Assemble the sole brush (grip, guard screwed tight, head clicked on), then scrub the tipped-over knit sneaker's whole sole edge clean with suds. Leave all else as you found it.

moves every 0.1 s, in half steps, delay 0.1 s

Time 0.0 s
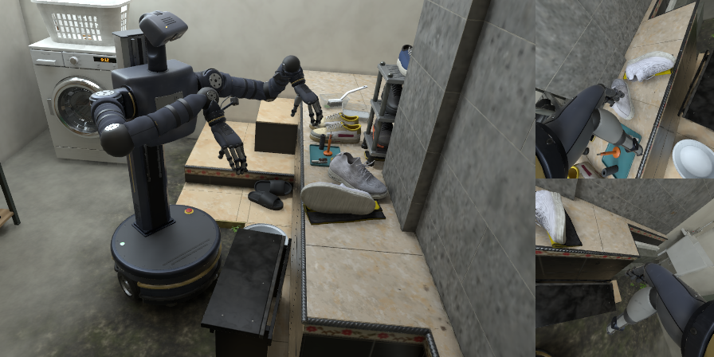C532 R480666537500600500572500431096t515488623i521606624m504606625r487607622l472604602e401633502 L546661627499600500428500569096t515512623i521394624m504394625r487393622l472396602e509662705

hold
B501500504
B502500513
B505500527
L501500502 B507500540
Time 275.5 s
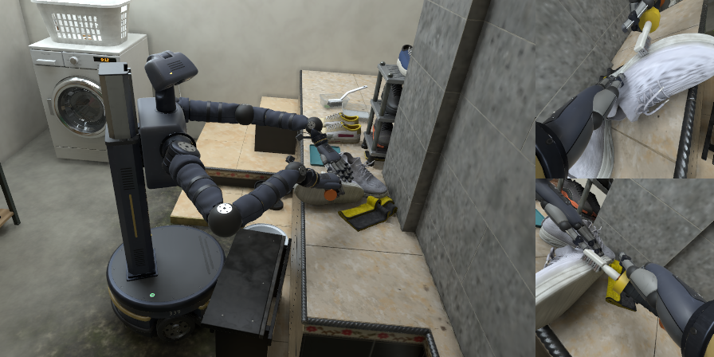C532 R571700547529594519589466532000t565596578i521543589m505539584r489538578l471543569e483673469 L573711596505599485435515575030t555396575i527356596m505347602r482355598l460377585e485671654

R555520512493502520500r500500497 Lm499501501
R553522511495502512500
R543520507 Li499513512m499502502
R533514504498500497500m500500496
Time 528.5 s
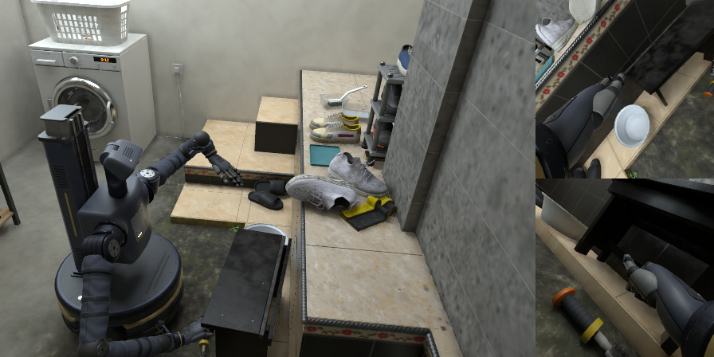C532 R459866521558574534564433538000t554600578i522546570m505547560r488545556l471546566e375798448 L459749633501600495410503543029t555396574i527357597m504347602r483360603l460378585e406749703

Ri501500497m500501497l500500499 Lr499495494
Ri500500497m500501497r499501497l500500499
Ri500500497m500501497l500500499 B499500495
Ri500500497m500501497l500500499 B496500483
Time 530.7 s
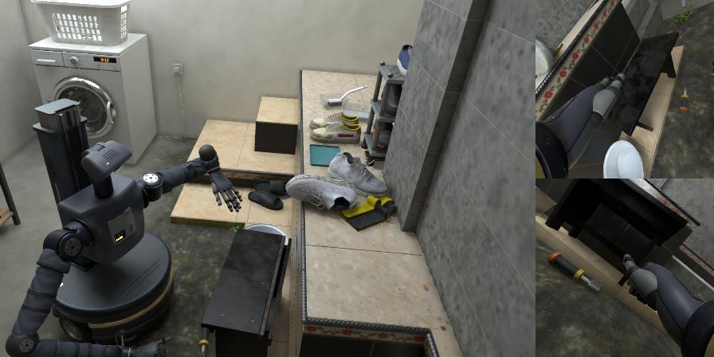C532 R421866489566574510573433512000t554600578i523546556m505545553r488542547l471547559e317798452 L462749594499600495431503573029t555396574i527357597m504347602r483358601l460378585e439749678

Rl500500499 Lr499497496
Ri500500498m500502497r499502498l500500499
Rt500501499i499493515m500496504r500500499
Rt501502498i498508549m500495539r501490520l501498508
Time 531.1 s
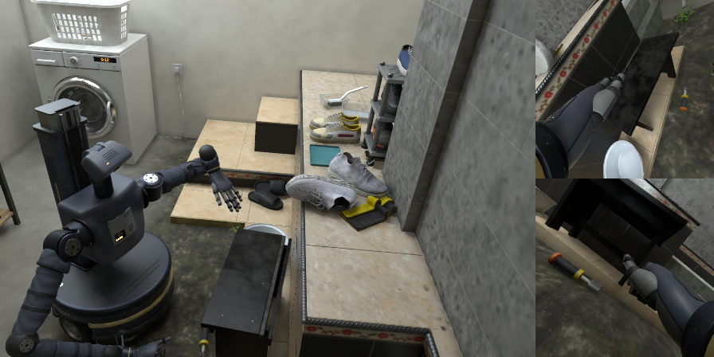C532 R421866489566574510573433512000t554600578i523546556m505544552r488542546l471547558e317798452 L462749594499600495431503573029t555396574i527357597m504347602r482358602l460378585e439749678

Rt500503498i500557562m500533572r501506559l500505530 Lr500497496
Rt503502498i505603525m499599555r498562573l496536543
Rt500502498i505588492m499608515r493613530l489575520
Ri504544478l490569496
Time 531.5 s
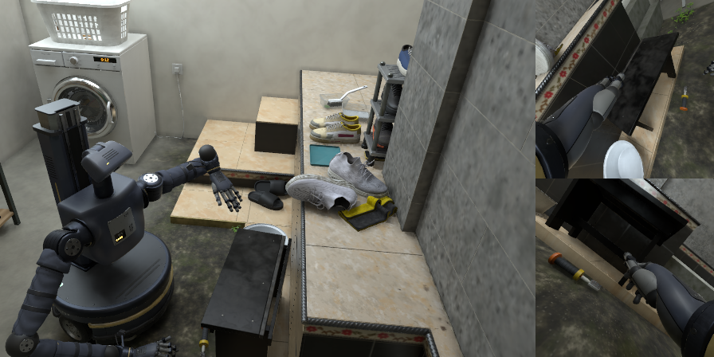C532 R421866489566574510573433512000t556603576i524619615m505604629r487569620l469565599e317798452 L462749594499600495431503573029t555396574i527357597m504347602r483358601l460378585e439749678

Ri501511490m500523485
Ri501504496m500510491r499511490
Ri500502498m500508492r500503496l499504497
R502500499503502501500
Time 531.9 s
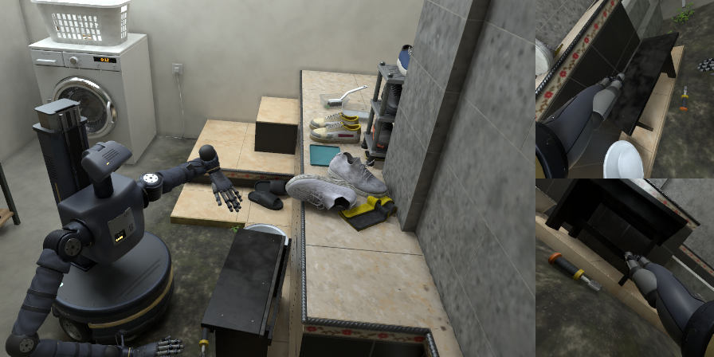C532 R421866489566574510573433512028t555604574i527643598m504650606r482644599l461621586e317798452 L462749594499600495431503573029t555396574i527357597m504347602r483358601l460378585e439749678

R507500496506504505500
R514498491511506507500t501500500r500499500l500500499e497506505
R519496486518510509500r500499500l500499500e494510508
R522496483523512512500r500504495e493512511
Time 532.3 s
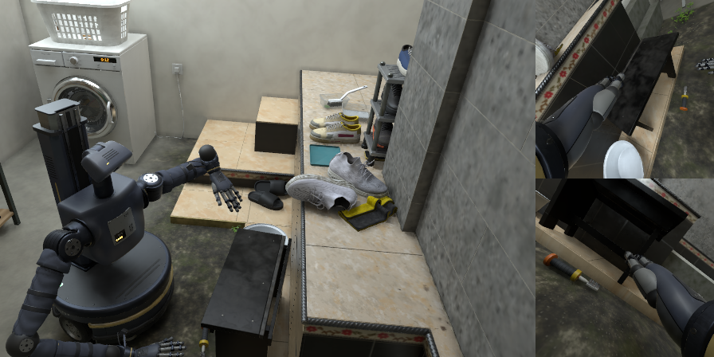C532 R423866488564576513576435505030t556604574i527644597m504654602r483640603l460622586e317798453 L462749594499600495431503573029t555396574i527357597m504347602r483358601l460378585e439749678

R526492481529514514500l500499501e493514513
R526488481536516516500l500502497e492516515
R525482480540516515500e489516518
R523474478546516513500r499503496e488518521
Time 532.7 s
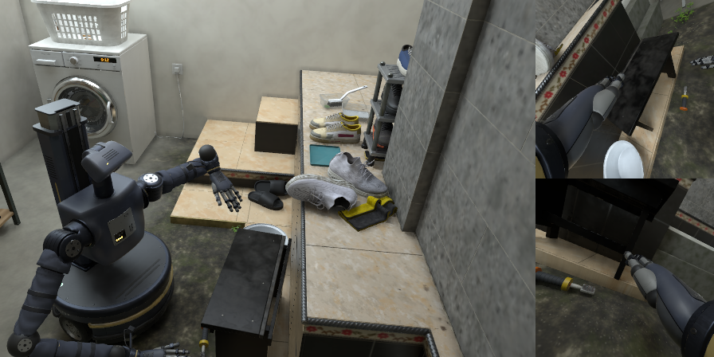C532 R428864485557578525582446482030t556604574i527644597m504654602r483642601l461620589e315801455 L462749594499600495431503573029t555396574i527357597m504347602r483358601l460378585e439749678

R518466478552514513500r500499500e484518522
R514454479557512509500r499503496
R512442477560510504500
R504434474561508500500
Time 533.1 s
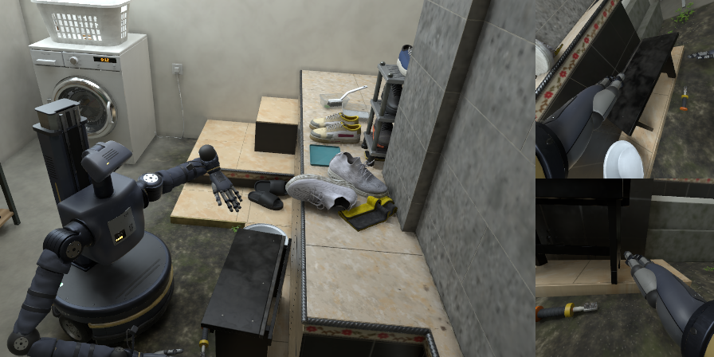C532 R432855481554568550583466456030t556604574i527644597m504654602r483641603l461620589e312805459 L462749594499600495431503573029t555396574i527357597m504347602r483358601l460378585e439749678

R497424470559504494500
R489414466557502488500r500503496
R482408464554500485500
R473408460549500483500r500499500
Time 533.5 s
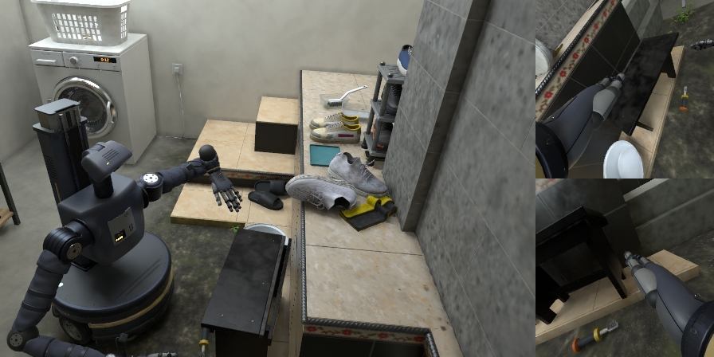C532 R431837475558537572580485443030t556604574i527644597m504654602r483642601l461620588e307809466 L462749594499600495431503573029t555396574i527357597m504347602r483358601l460378585e439749678

R467410460542498481500r500503496
R463416461538496480500
R461424464531496480500
R461434468526496481500
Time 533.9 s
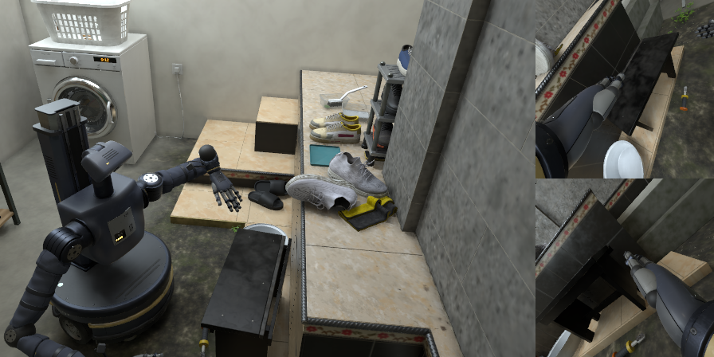C532 R424816466560505580580492440030t556604574i527644597m504654602r483642602l461620588e302810470 L462749594499600495431503573029t555396574i527357597m504347602r483358601l460378585e439749678

R464446473520496483500
R473462479513498488500
R482478489508498491500
R492490496
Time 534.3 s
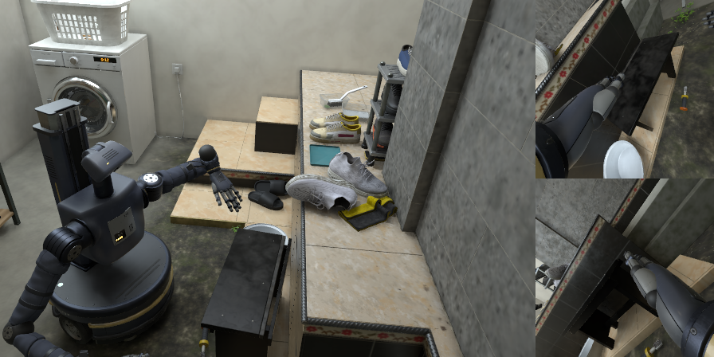C532 R416805461558489581580491441030t556604574i527644597m504654602r483642601l461620588e299810473 L462749594499600495431503573029t555396574i527357597m504347602r483358601l460378585e439749678

R499496498502500499500
R500498500
hold
hold
Lt505503502i500502503
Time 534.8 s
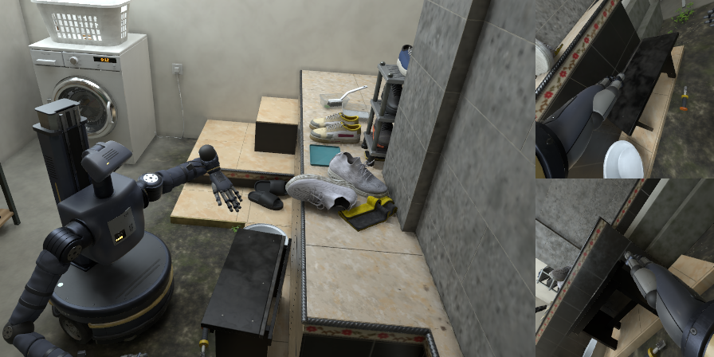C532 R416804461558487581580491441030t556604574i527644597m504654602r483642601l461620588e299811473 L462749594499600495431503573029t555396574i527357597m504347602r483358601l460378585e439749678

Lt520522513i499510511m501507507r500508507l500502503
Lt520550532i498520519m501521517r502552520l503525517
Lt496577544i498528521m502538521r506591498l512566512
Lt452590537i498527516m501538515r507586458l517578481
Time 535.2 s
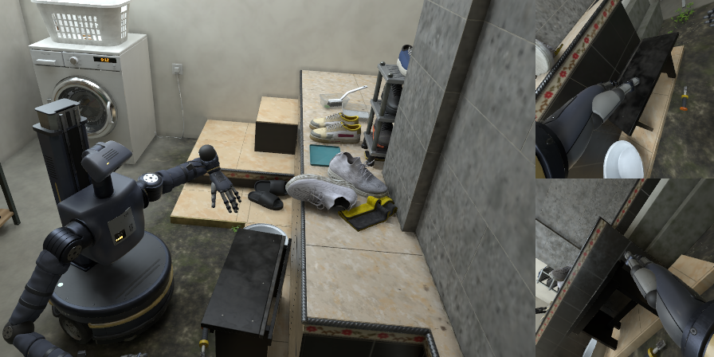C532 R416804461558487581580491441030t556604574i527644597m504654602r483642601l461620588e299811473 L462749594499600495431503573047t577428595i525371611m505361615r484392622l462393598e439749678

Lt446567520i499518509r504547447l513553458
Lt458539503l509518464
Lt480517497l504501485
Lt491507498m500501500r500500495l501500495
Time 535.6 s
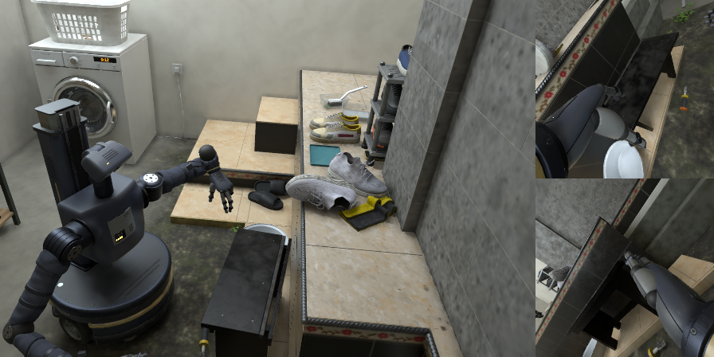C532 R416804461558487581580491441030t556604574i527644597m504654602r483642601l461620588e299811473 L462749594499600495431503573096t521508625i524394624m506393625r490460570l478461562e439749678

hold
Lt499499500i500502501m500501500
L496504495501498502500t499491501i500513501m500510500
L491512486501496504500t499489501i500515501m500513500
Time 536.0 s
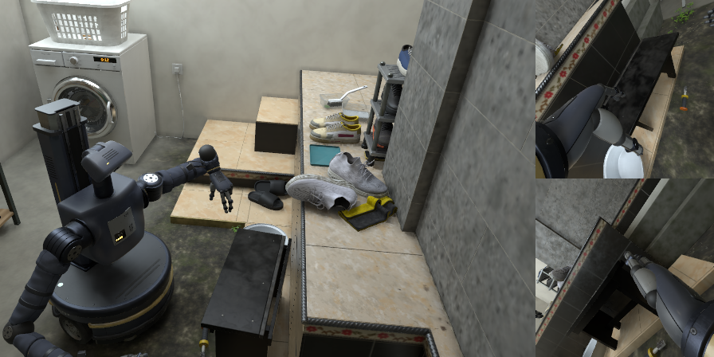C532 R416804461558487581580491441030t556604574i527644597m504654602r483642601l461620588e299811473 L462750594499600495431503573096t515511623i524395625m506394625r490460566l478461559e439749678

L482526468504494507500t500486501i500512500m500512500
L469542449507488510500t500488500i500511500m500512500
L458554433509482510500t500488500i500512500m500512500
L446564422510478505500t500488500i500511500m500512500
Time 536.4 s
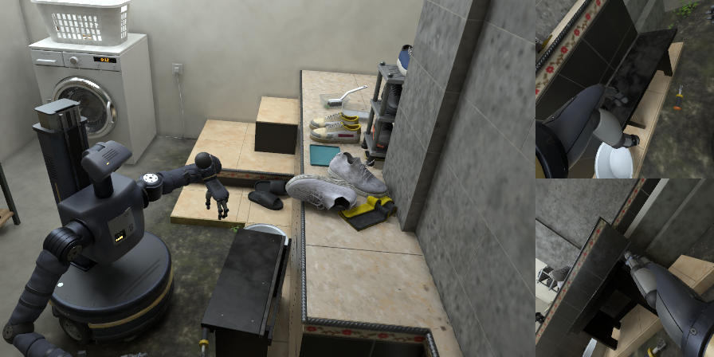C532 R416804461558487581580491441030t556604574i527644597m504654602r483642601l461620588e299811473 L457757585493600499426496567067t515494625i524414626m506411625r490460566l478461559e445751672

L445568417509474501500t500488500i500512500m500512500e561484406
Re501500502 L448568414505472496500t500490500i500505500m500512500e551456402
R500500500 L455568411500472492500t500492500i500505500m500505500e542448394
L466568406495474489500t500497500i500503500m500504500e536454382
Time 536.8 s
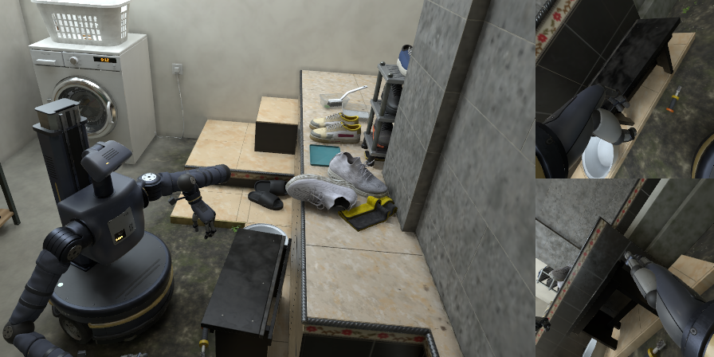C532 R416804461558487581580491441030t556604574i527644597m504654602r483642601l461620588e299811473 L446772567494600504414493551040t515481625i524426626m506426625r490460566l478461559e458747652

L480568403491476490500t500501500i500501500m501500500e527474378
L490568402489480493500t501493498i500505499m500505499r500499499l501500499e518490383
L497572404488482495500t500499500i500501500m500501500r500499500l501500500e510510392
L500576408489482497500t501492498i500504499m500503499r500499499l500500499e504534398
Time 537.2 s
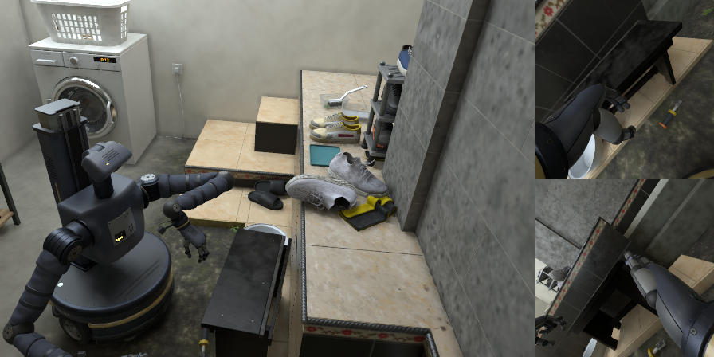C532 R416804461558487581580491441030t556604574i527644597m504654602r483642601l461620588e299811473 L442786545501600497407502536032t515476624i524430625m506429625r490460566l479461559e464741626

Re498500501 L502586413492480500500t500502501i500498501m500499501r500500501l500500501e498552406
L502592420495480504500i500498500e489558411
L501600429499480503500e486562421
L499606435501482504500e479566427
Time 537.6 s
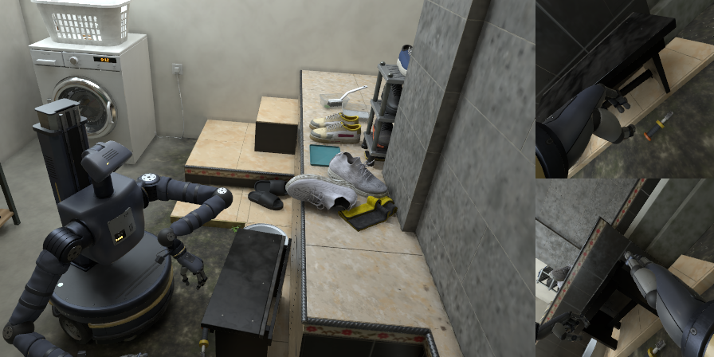C532 R416804461558487581580491441030t556604574i527644597m504654602r483642601l461620588e299811473 L443805527501600493403503523033t515477624i524429625m506429626r490460567l479461560e464750604

L497610444503482503500r500500499e472568431
L495614451505484503500e468568437
L497616457507486502500
L501618462509486501500
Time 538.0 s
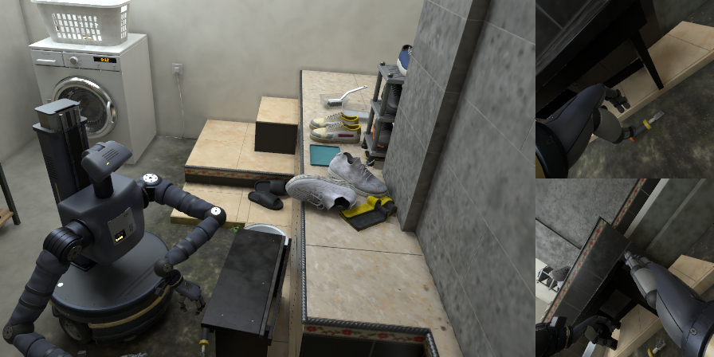C532 R416804461558487581580491441030t556604574i527644597m504654602r483642601l461620588e299811473 L442829515501600497401501511034t515478625i524428625m506429626r490460566l479461560e459764589

L508618466507488502500
L518620469504488501500
L528610476503490501500
L534596483501490502500e459572496
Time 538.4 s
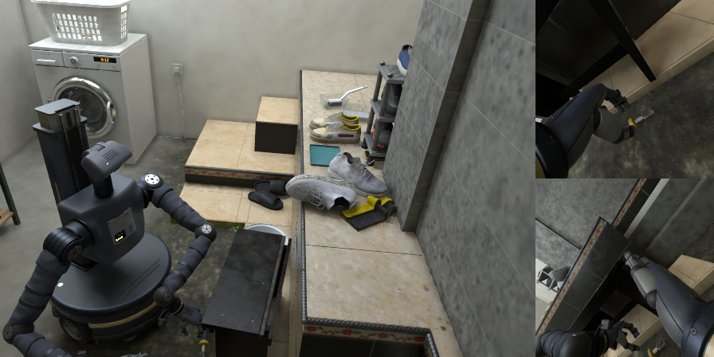C532 R416804461558487581580491441030t556604574i527644597m504654602r483642601l461620588e299811473 L444855507500600502400500502034t515478625i524428625m506429626r490460566l479461560e449779579

L532572490498492501500e463572509
L522550497498494501500e471554513
L515526502e485530511
L508512504
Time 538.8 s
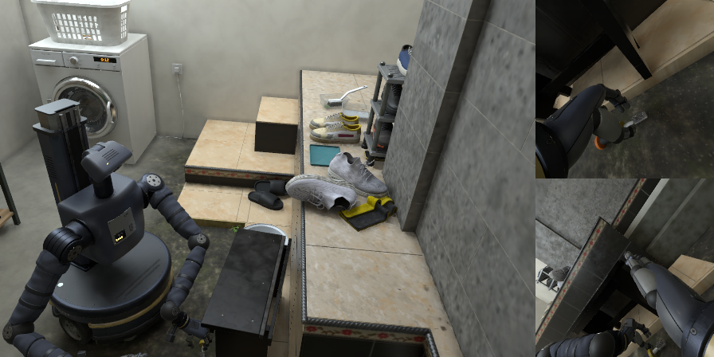C532 R416804461558487581580491441030t556604574i527644597m504654602r483642601l461620588e299811473 L450868505500600501400500497034t515478625i524428625m506429626r490460566l479461560e441792578

hold
hold
L501502502
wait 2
L500504500
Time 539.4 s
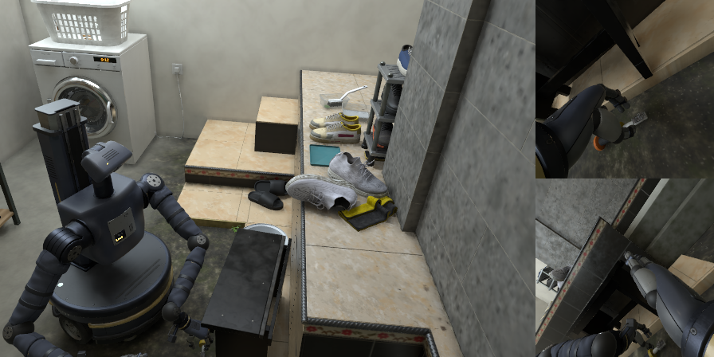C532 R416804461558487581580491441030t556604574i527644597m504654602r483642601l461620588e299811473 L451869505500600501400500497034t515478625i524428625m506429626r490460566l479461560e441793579

L503510501e492512502
L506522500500498500500e483524505
L511534501e476530503
L509540501e473532502
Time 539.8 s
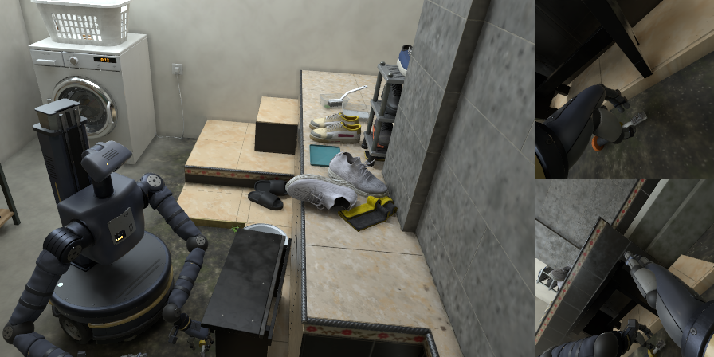C532 R416804461558487581580491441030t556604574i527644597m504654602r483642601l461620588e299811473 L451871505500600501400500496034t515478625i524428625m506429626r490460566l479461560e439796580

L509538501e477526499
L504534501e478520496
L502528499e480516496
L500524500e483516499
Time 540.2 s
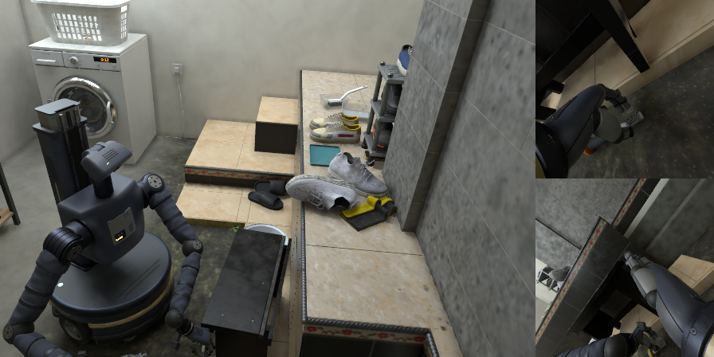C532 R416804461558487581580491441030t556604574i527644597m504654602r483642601l461620588e299811473 L453879505500600501400500496034t515478625i524428625m506429626r490460566l479461560e434802580

L500522500e482516497
L498518501e486512496
L500512500e491506497
L500508500
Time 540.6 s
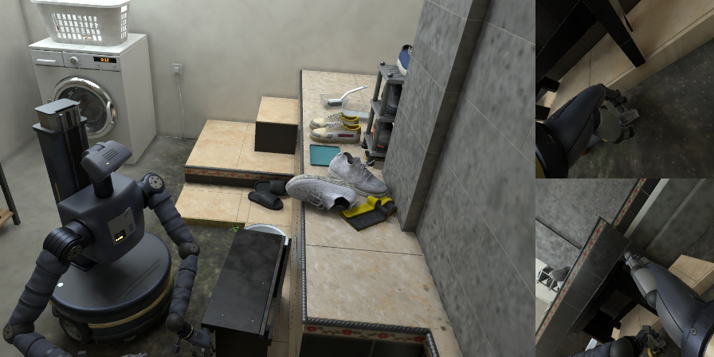C532 R416804461558487581580491441030t556604574i527644597m504654602r483642601l461620588e299811473 L453884505500600501400500496034t515478625i524428625m506429626r490460566l479461560e430805579

hold
hold
Lt500494500i500504500m500506500
hold
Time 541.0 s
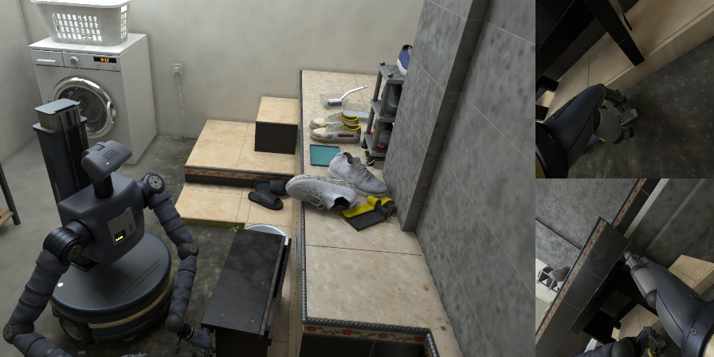C532 R416804461558487581580491441030t556604574i527644597m504654602r483642601l461620588e299811473 L453885505500600501400500496034t515477625i524428625m506429626r490460566l479461560e429805579

Lt500494500i500504500m500506500
Lt500495500i500504500m500506500
Lt500495500i500504500m500506500
Lt500495499i500505500m500506499
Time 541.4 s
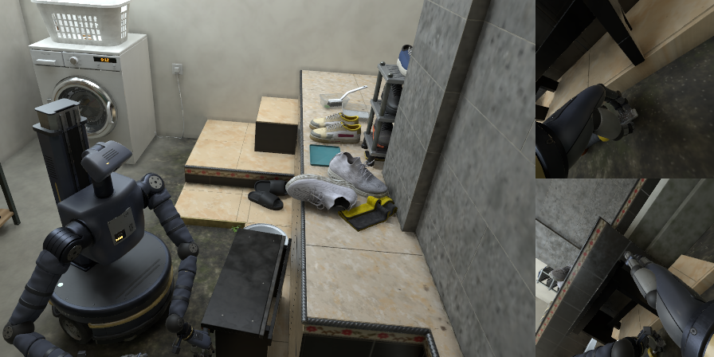C532 R416804461558487581580491441030t556604574i527644597m504654602r483642601l461620588e299811473 L453885505500600501400500496019t515470625i524434625m506437626r490460566l479461560e429805579

Lt500499499i500505500m500501499
Li500505500
Li500505500
Lt500491498i499503499m500505498l500500499
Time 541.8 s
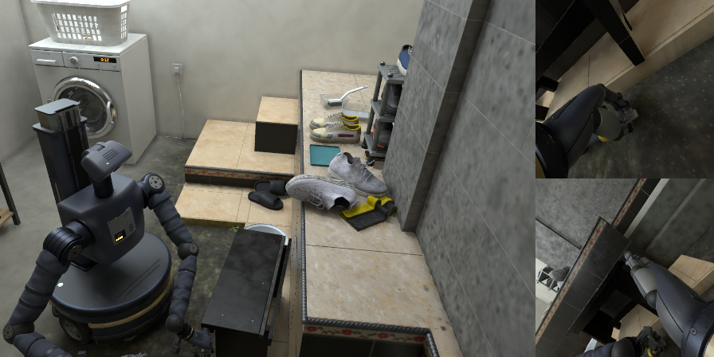C532 R416804461558487581580491441030t556604574i527644597m504654602r483642601l461620588e299811473 L453885505500600501400500496016t515470624i524439626m506438625r490460566l479461560e429805579

Lt502475491i498510496m499512495r500500497l500500498
Lt505462482i497516492m499518491l501500497
Lt505461480i497519492m499519490r500500497
Li497519492m499520490r500500497l501499497
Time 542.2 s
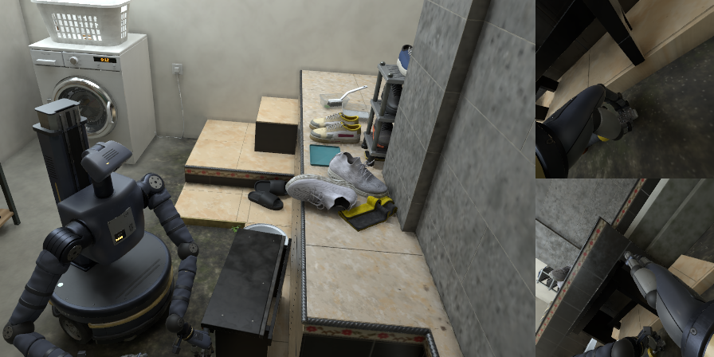C532 R416804461558487581580491441030t556604574i527644597m504654602r483642601l461620588e299811473 L453885505500600501400500496012t515467624i524440625m507440625r490460563l479461557e429805579

hold
Lr500500497l500500498
Lr500499497l500500498
L500498500
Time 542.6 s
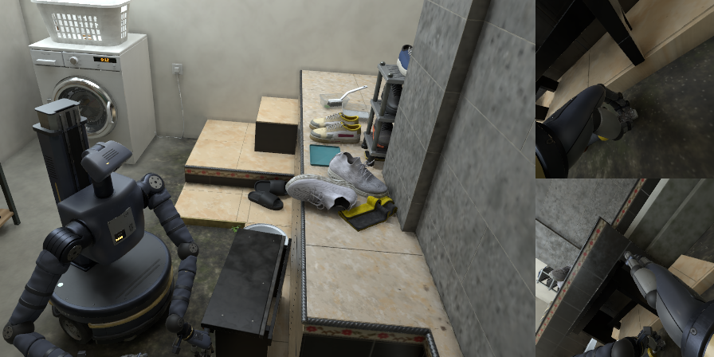C532 R416804461558487581580491441030t556604574i527644597m504654602r483642601l461620588e299811473 L453885505500600501400500496011t515466624i525440625m505439625r490460560l479460554e429805579

L501492502496500499500t506462480i495519491r500499497l500499498
L499484504489500499500
L499474509481500500500
L497462516473502500500i498520491m500520489r500499499l500499499
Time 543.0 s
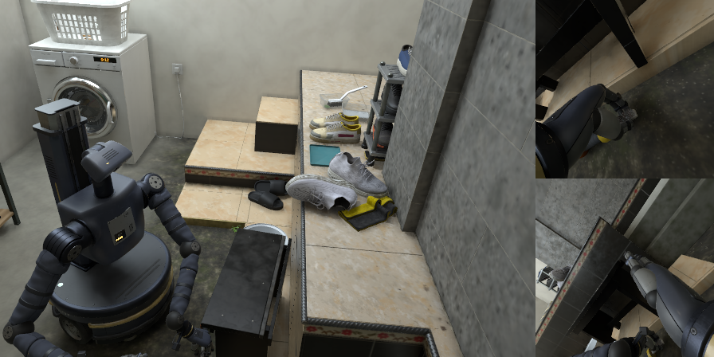C532 R416804461558487581580491441030t556604574i527644597m504654602r483642601l461620588e299811473 L453883506500600495400500496011t515466624i521439625m505440625r490459557l478459552e431805582

L495454523465504501500
L494452527460504500500
L495452531460504500500i500521491m501518490r499499499e533498592
L494454533460506500500
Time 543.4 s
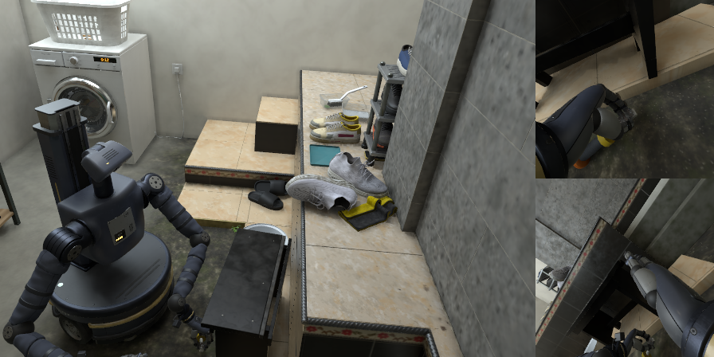C532 R416804461558487581580491441030t556604574i527644597m504654602r483642601l461620588e299811473 L452873510500595469400500499011t516466624i520439625m504442624r490458556l478458551e439806599

L494458535460508500500
L494462540461508502500t502461479
L495464544459508502500
L495468545459508504500e494492596
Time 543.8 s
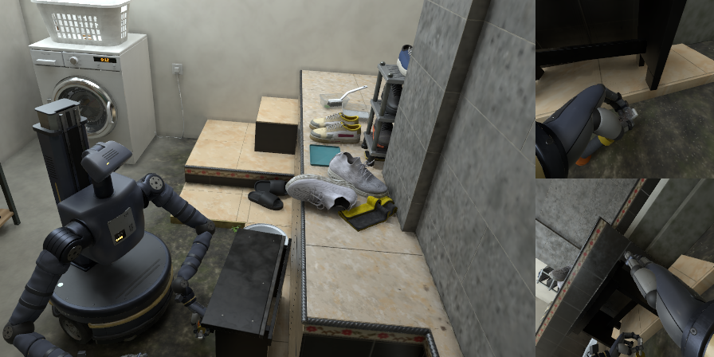C532 R416804461558487581580491441030t556604574i527644597m504654602r483642601l461620588e299811473 L450863517498582442400500504011t517467624i523439625m505441625r489457556l478458551e443806620

L498470547461508504500e489488593
L497470545461510504500e483490587
L494462533466510504500e475496575
L493450519470508503500e466506559
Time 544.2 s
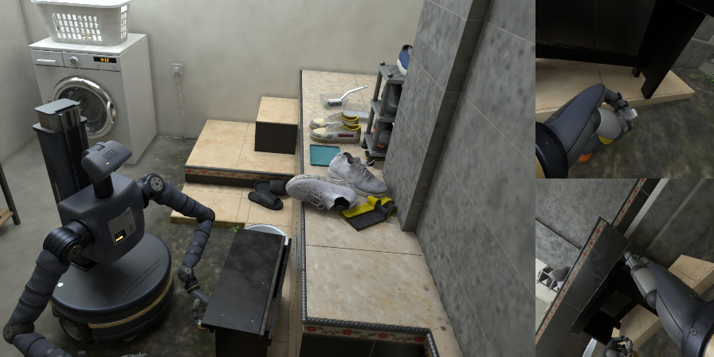C532 R416804461558487581580491441030t556604574i527644597m504654602r483642601l461620588e299811473 L449856526491561422401500511011t516467624i523440625m505441625r489457556l478458551e440804640

L491440505472506505500e462514545
L489436499477506505500t503462480i498520492e463516535
L490434495476506503500e468514525
L490434495476506503500e471512520
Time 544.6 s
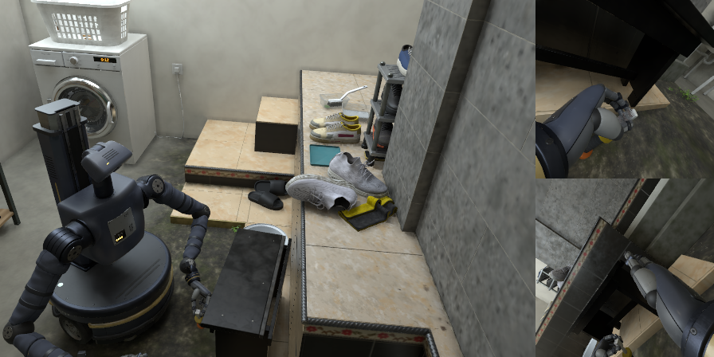C532 R416804461558487581580491441030t556604574i527644597m504654602r483642601l461620588e299811473 L447841526485544412401499516011t515467624i524440625m506440625r489457556l478458551e432806651

L489434493476508503500e467516516
L489432493476506503500i495517492m499521488e464520513
L489434493476506503500e467520508
L489434493478506505500e470518503
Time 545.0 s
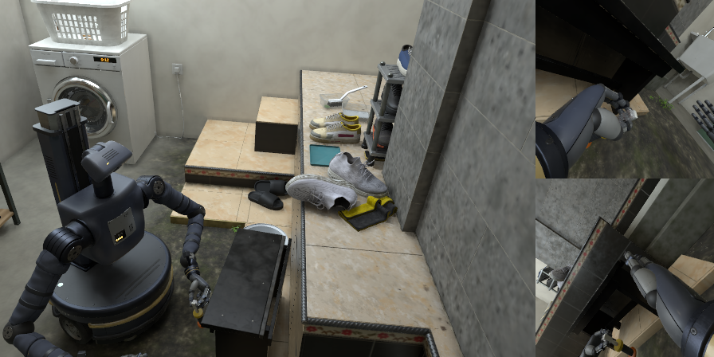C532 R416804461558487581580491441030t556604574i527644597m504654602r483642601l461620588e299811473 L444826525480527406402500521011t513466624i524441625m506439625r489457556l478458551e426809654

L487432493482500503500e478514496
L486432494486494502500e489512493
L487432493488490502500t507462480i498518492e494512487
L485432492488490502500e497512482
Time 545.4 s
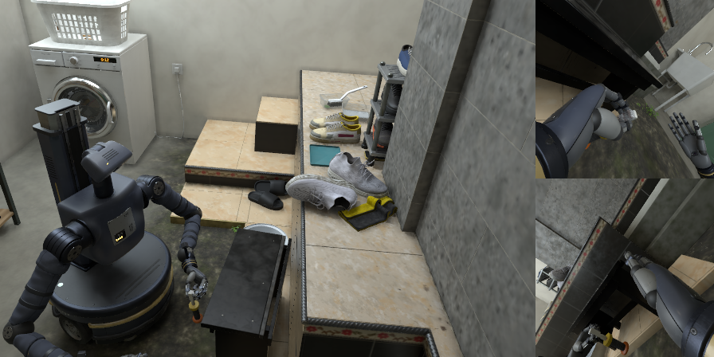C532 R416804461558487581580491441030t556604574i527644597m504654602r483642601l461620588e299811473 L442811523480515403402501520011t513466623i523441625m507439625r489457556l478458551e421812654

L485430492490490501500e497512478
L485432492490488501500e498514473
L485430492488488502500e498516467
L487434493490490501500e497518463
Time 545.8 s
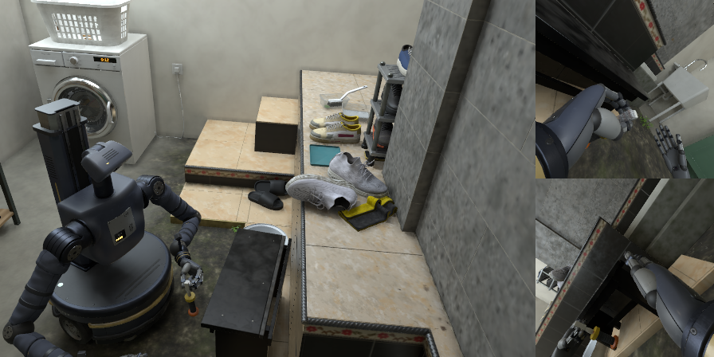C532 R416804461558487581580491441030t556604574i527644597m504654602r483642601l461620588e299811473 L439796522489507401401501511011t513467624i524441625m507439625r489457556l478458551e421815650

L487440493492492502500e497518463
L490448495492492502500e499514465
L492464496494494500500t508462480
L495478497496496499500
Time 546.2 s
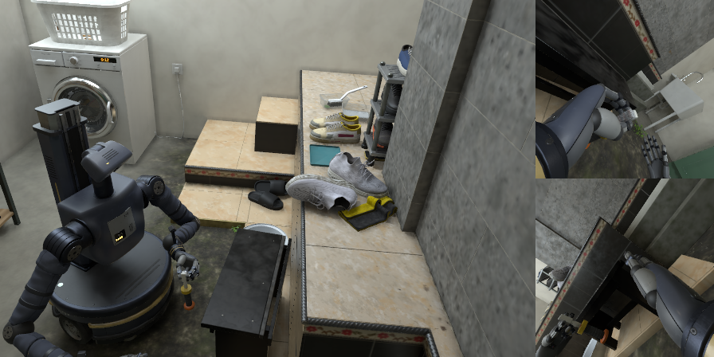C532 R416804461558487581580491441030t556604574i527644597m504654602r483642601l461620588e299811473 L437783520495501400400500505011t513467624i524441625m507439625r489457556l478458551e421818642

hold
hold
hold
hold
R501500502
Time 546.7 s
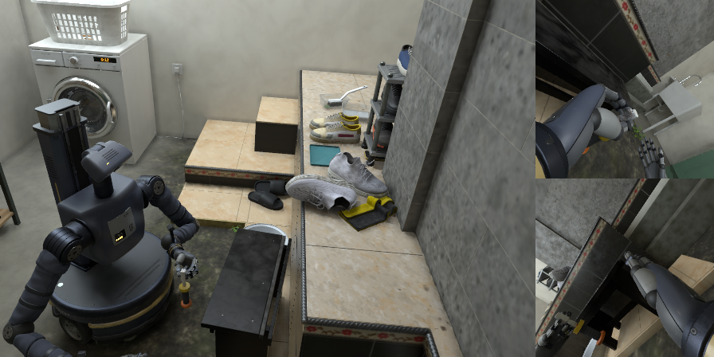C532 R416804461558487581580491441030t556604574i527644597m504654602r483642601l461620588e299811473 L436782520496500400400500504011t515467624i524441625m507440625r489457556l478458551e420819639

R505500517500498500500e507512510
R512500538499494498500e512520519
R523498566499488498500e518520517
R534498594499482498500e522516510
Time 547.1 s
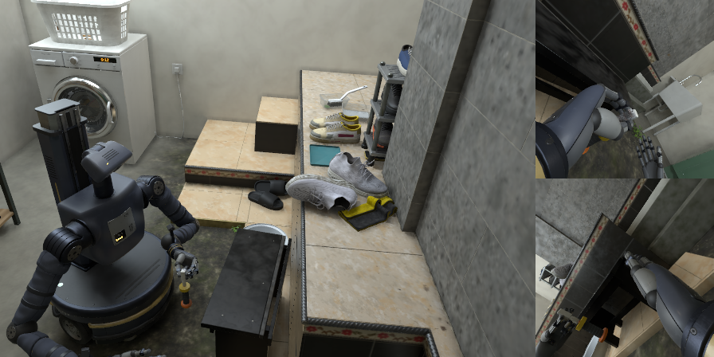C532 R418804466555487582582491444030t556604574i527644597m504654602r483642601l461620588e300813476 L436782520496500400400500504011t515467624i524441625m507440625r489457556l478458551e420819639

R539500609497480499500
R540500615497480499500
R539498618499480498500
R539498618499480498500e543516503
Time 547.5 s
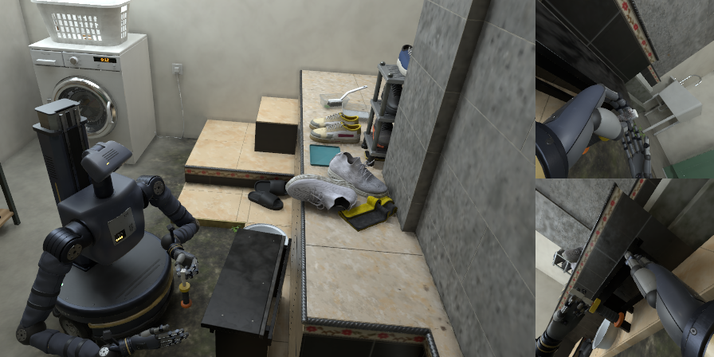C532 R426804491542487590590489457030t556604574i527644597m504654602r483642601l461620588e306817478 L436782520496500400400500504011t515467624i524441625m507440625r489457556l478458551e420819639

R541498617497480499500
R538498614497482499500
R524498597497488499500
R510498579
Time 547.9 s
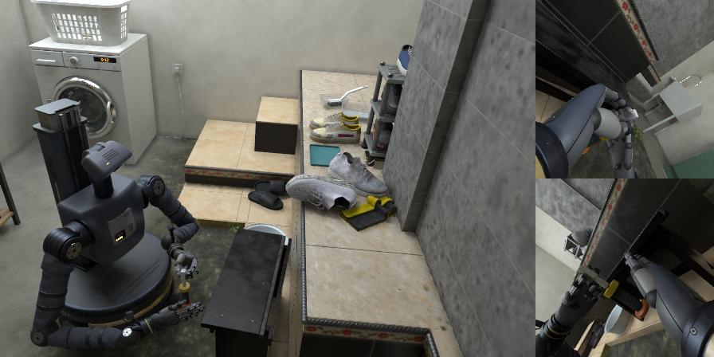C532 R433804517528487595595487470030t556604574i527644597m504654602r483642601l461620588e317821480 L436782520496500400400500504011t515467624i524441625m507440625r489457556l478458551e420819639

R501496556500498500500
R499496538
R499498523
R500500513
